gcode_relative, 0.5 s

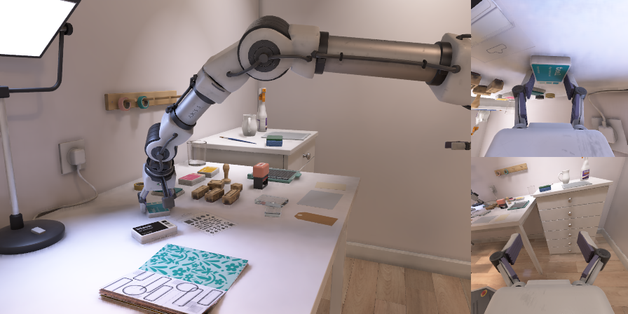R 598 -345 849, 64 76 -7, 75 -65 -12, 96. L 567 734 769, 54 0 -84, -1 100 0, 55. Camera -346 873 1090, 91 -36 -21, -37 -93 0

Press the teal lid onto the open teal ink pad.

T1 G91 G1 X-0.4 Y0.1 Z0.3
T2 G91 G1 X19.0 Y-7.2 Z39.5 A-0.1 B0.1 C6.6 S44.8
